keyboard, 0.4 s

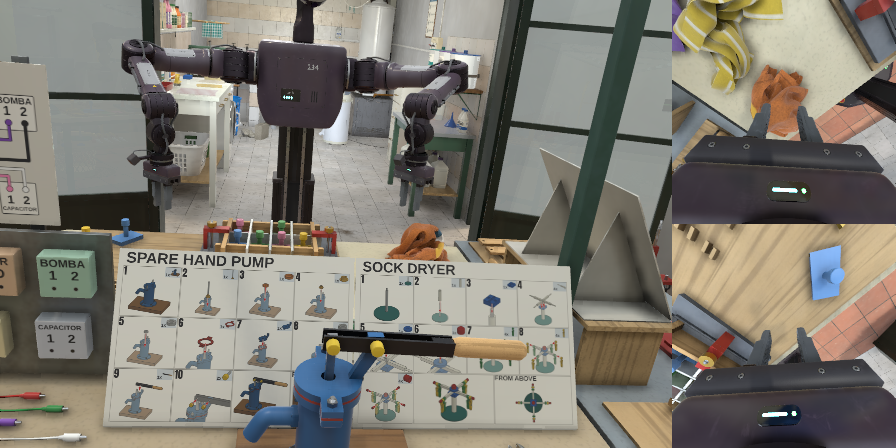R -466 527 1526, 0 100 1, -81 0 58, 36. L 255 469 1524, 0 100 0, -70 0 71, 38. Base. Camera 664, 3 34 94, 100 -8 0

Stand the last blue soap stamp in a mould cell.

R> a91 f11 s4 e7 L> a1
